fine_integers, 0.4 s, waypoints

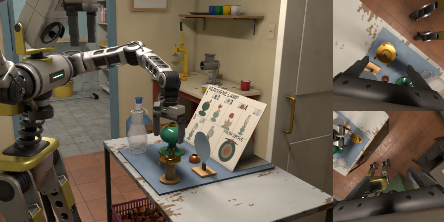R 316 -251 545, 0 0 -100, 0 -100 0, 110. L 512 23 185, -1 0 -100, -84 54 1, 104. Base. Camera 671 -1155 618, -14 95 -27, 99 14 1
31644,-25130,54522,-31415,26,-16,11000,51151,2314,18450,14987,-27536,-52,10400,0,0,0

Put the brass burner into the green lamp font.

31623,-25129,54537,-31414,25,-8,11000,51966,2051,12832,14222,-27982,31,10400,-2,0,0
